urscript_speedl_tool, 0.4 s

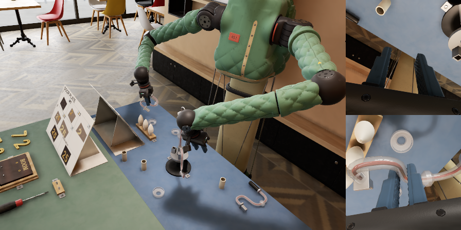R -109 862 1431, 19 98 7, 17 -10 98, 12. L 167 780 914, 38 89 25, -79 17 59, 34. Base. Camera 1028, 3 55 83, 100 -5 0

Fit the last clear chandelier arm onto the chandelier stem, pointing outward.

speedl(in_tool([-0.050, -0.109, -0.051, -0.11, 0.46, -0.56]), a=5) # right
rq_move(255) # right
speedl(in_tool([-0.024, -0.122, 0.062, -0.29, 0.27, -0.61]), a=5) # left
rq_move(175) # left
set_base([0.000, 0.000, 0.000])
